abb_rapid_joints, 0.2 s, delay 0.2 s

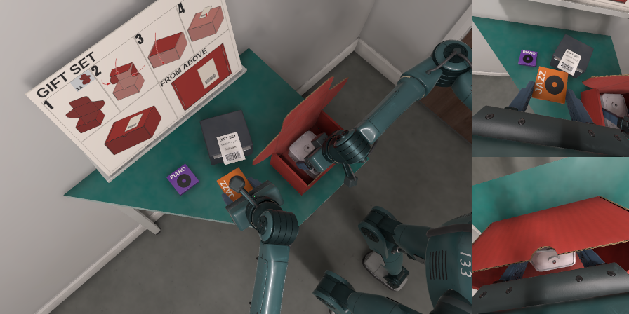R joints 86 24 -95 106 -115 86 -87, 471 -54 38, 34 -5 -94, 15 99 0, 83. L joints 76 51 -67 113 -120 75 -137, 544 172 150, 61 -20 -77, -31 -95 0, 61. Torso joints 305. Base. Camera 398 347 1045, 21 -25 -94, -78 -63 -1
T_ROB_R: MoveAbsJ [86.5,24.1,-94.6,106.3,-115.2,85.6,-87.1], vmax, fine, tool0;
T_ROB_R: g_MoveTo 83.5;
T_ROB_L: MoveAbsJ [76.0,50.5,-67.2,113.3,-120.1,74.7,-137.3], vmax, fine, tool0;
T_ROB_L: g_MoveTo 61.4;
Set_torso [305.0];
Set_base [0.0,0.0,0.0];

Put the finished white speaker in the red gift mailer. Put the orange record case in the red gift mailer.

T_ROB_R: g_MoveTo 98.7;
T_ROB_L: g_MoveTo 51.7;
